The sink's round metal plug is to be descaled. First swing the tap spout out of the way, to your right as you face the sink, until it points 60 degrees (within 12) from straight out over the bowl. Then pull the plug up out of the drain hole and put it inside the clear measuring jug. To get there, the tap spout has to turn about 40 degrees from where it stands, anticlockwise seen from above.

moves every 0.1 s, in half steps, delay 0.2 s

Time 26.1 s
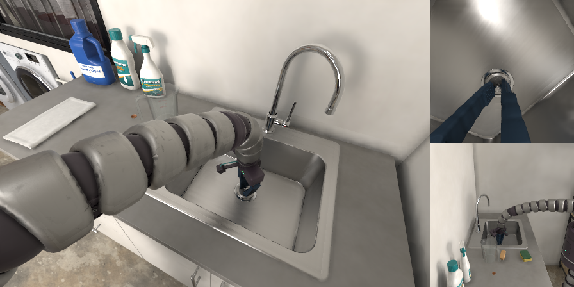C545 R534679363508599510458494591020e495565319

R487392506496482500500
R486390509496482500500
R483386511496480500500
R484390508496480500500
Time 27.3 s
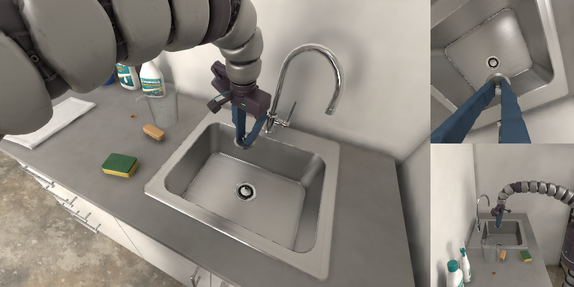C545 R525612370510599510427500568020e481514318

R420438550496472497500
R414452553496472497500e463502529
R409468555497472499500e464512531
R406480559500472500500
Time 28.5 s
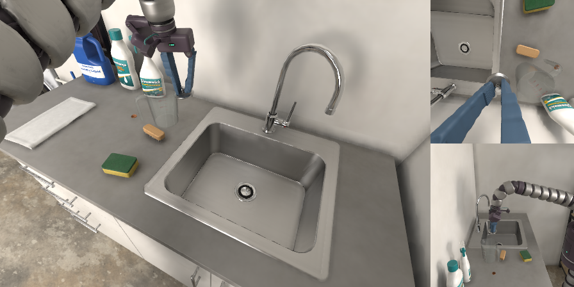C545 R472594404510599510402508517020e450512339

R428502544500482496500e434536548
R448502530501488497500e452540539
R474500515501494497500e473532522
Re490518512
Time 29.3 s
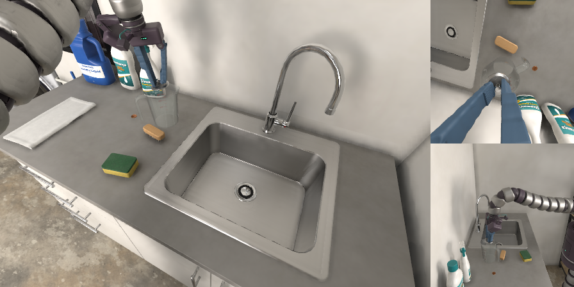C545 R450596418511599510401511499020e431521353

hold
hold
R502496495
R503494492
R503494492
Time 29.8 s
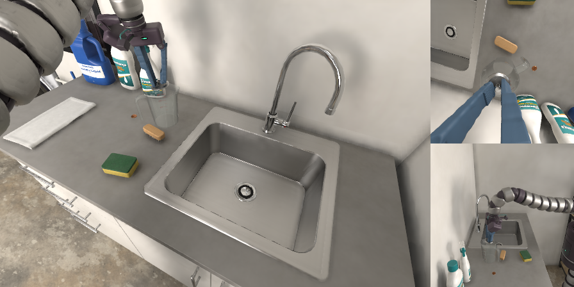C545 R450596418510599511401511499020e432521353

hold
hold
R496520502e491508509
R494544505e482508513
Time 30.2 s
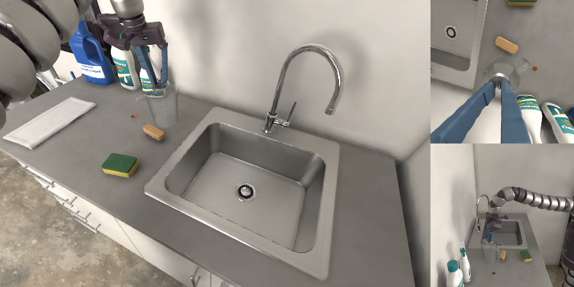C545 R451595417510599511401511499020e432519352

R495560507499500498500e486526511
R499566503499500498500e495536513
R500570500498500501500
R500566500498500501500
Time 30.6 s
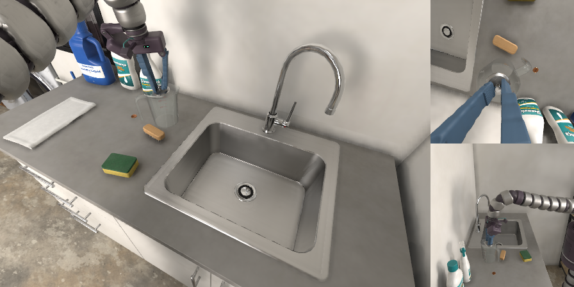C545 R450604419510599509401510499020e430522354

R500562500
R500560500
R501552502
R504544503
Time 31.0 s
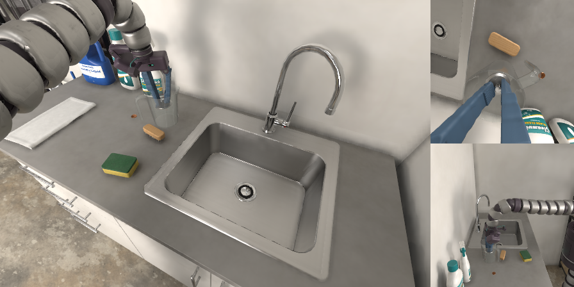C545 R450617419510599507401510498020e431533357

R504536503
R502528499
R499522498
R499516498
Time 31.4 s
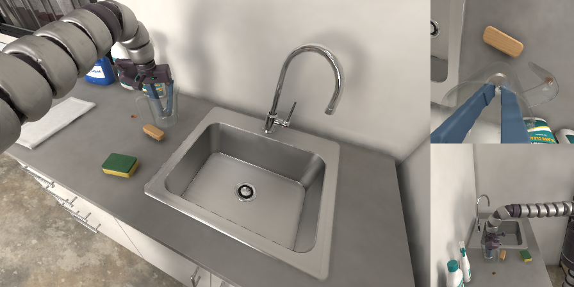C545 R450630420510599507401510499020e431540358

R499508498
hold
hold
R502496499
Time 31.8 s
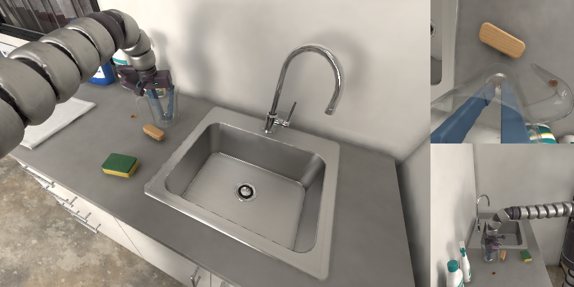C545 R450634420510599507401510499020e431543358

R502496499500500500514
R499496498500500500506
hold
hold
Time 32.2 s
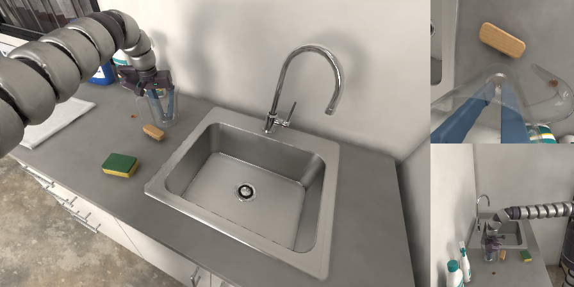C545 R450634420510599508401510499020e431543358

R501494497
R500474496
R499452494
R500434491
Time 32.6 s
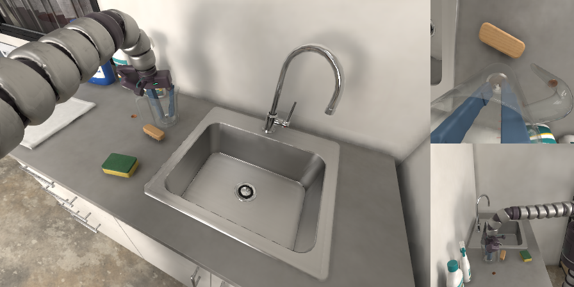C545 R450634420510599507401510499026e431543358

R501426493
R501416493500500500500
R498410492500500500500
R498400492502500499500
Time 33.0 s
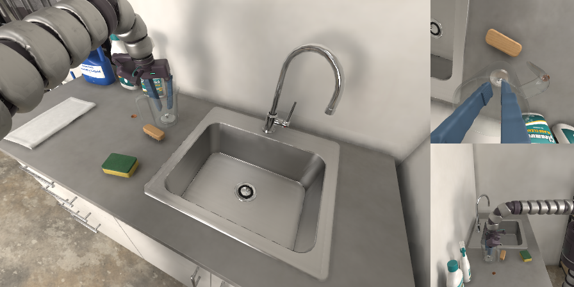C545 R450622420510599508401510499026e431532356

R497398495504500500500
R493426499509506500500
R489460505514514497500
R486476511518520496503
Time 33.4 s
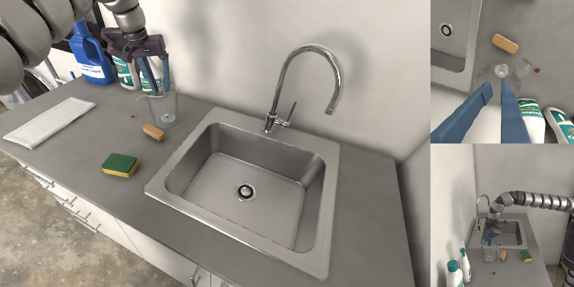C545 R450602419511599511401511499026e430518352

R484486512520524495500
R484494512522524496500
R481496511524526495500
R483494511524526495503
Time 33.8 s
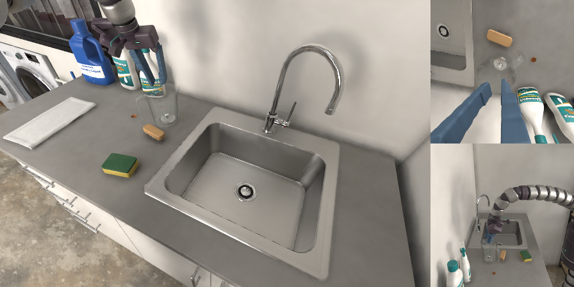C545 R447597421516596521402513514029e424507347

R482494513526526494500
R484494512526526494500
R482498509524526495500
R486494511522524496500
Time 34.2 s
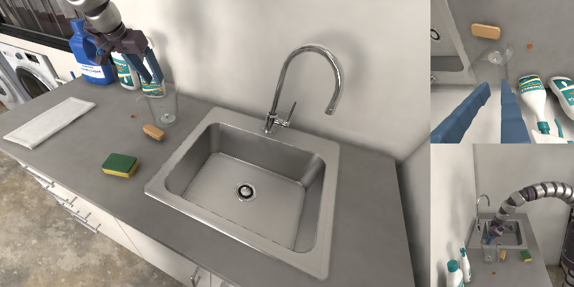C545 R443596425525591534407512535032e415502343

R488496508517518498500
R491496504513512498503
hold
hold
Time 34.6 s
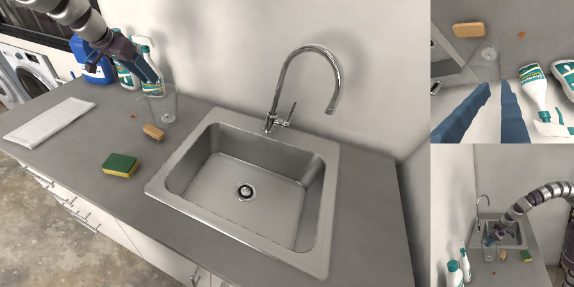C545 R440597427534584543415508552032e406503340

hold
hold
hold
hold
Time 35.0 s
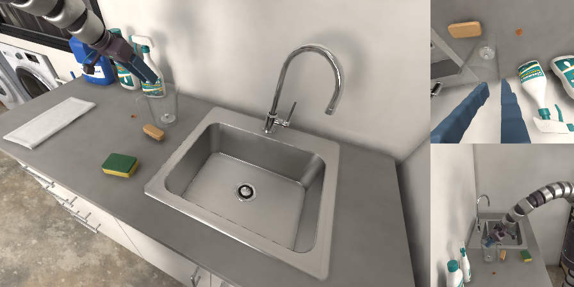C545 R439596428536582544416507554035e404503340

R504518498
R504540500500502500500
R505554502
R505552502502500499491
R510544497
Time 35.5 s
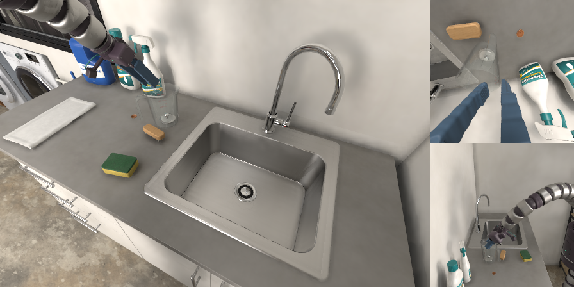C545 R440601428536583544417507555035e405507341

R514530493
R508512494
hold
hold
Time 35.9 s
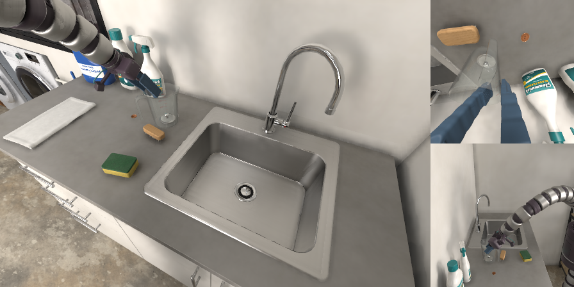C545 R442611428536582544417507555026e406513343

R501498497500500500474
hold
hold
hold
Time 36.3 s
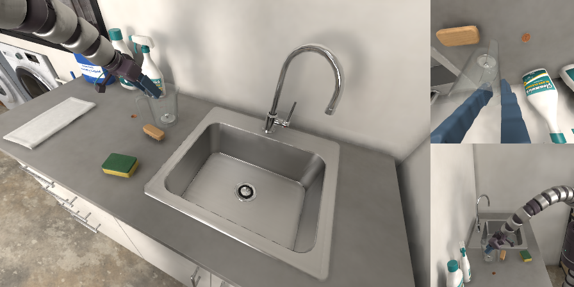C545 R442612428536582544417507555022e407514343

hold
hold
R508478503
R516464514
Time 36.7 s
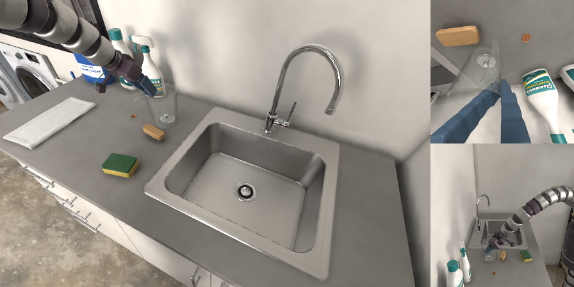C545 R442612428536582544417507555004e407514343

R531468532
R541484549
R551492555
R554496552
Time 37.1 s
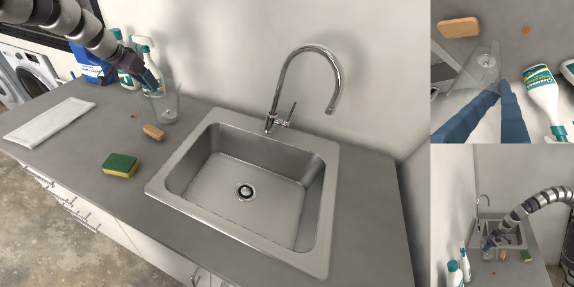C545 R445608431536583543417508555004e411513346

R547502546
R535510536
R522516518504498498500
R512516506502498499518
